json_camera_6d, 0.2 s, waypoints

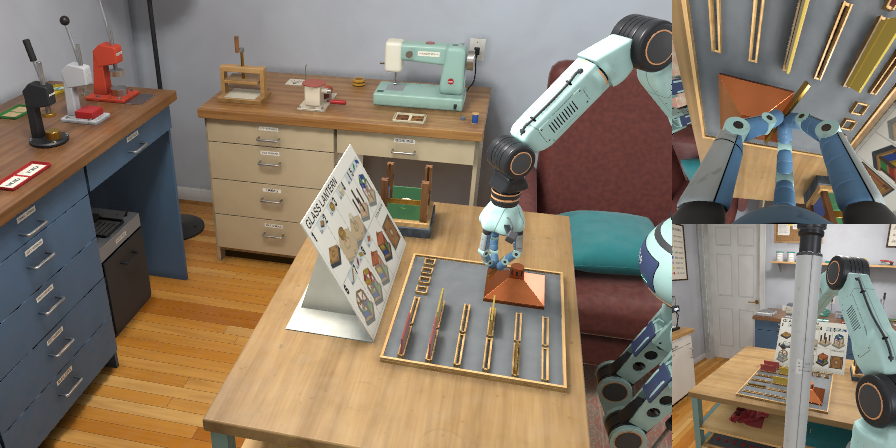R 351 85 1550, -1 88 47, -86 -25 44, 1, tips 0 -9 147, 4 6 146, -7 5 144. Base. Camera 1780, 0 -88 -48
{"arm": {"position": [0.351, 0.085, 1.550], "rotation": [-0.506, 0.404, -0.762, -0.863, -0.248, 0.441], "gripper": 0.001, "thumb": [0.000, -0.009, 0.147], "index": [0.004, 0.006, 0.146], "middle": [-0.007, 0.005, 0.144]}, "base": [0.000, 0.000, 0.000]}

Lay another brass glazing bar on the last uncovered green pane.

{"arm": {"position": [0.330, 0.043, 1.593], "rotation": [-0.645, 0.356, -0.676, -0.764, -0.322, 0.559], "gripper": 0.000, "thumb": [0.000, 0.004, 0.140], "index": [-0.009, -0.006, 0.136], "middle": [0.004, -0.002, 0.137]}, "base": [0.000, 0.000, 0.000]}
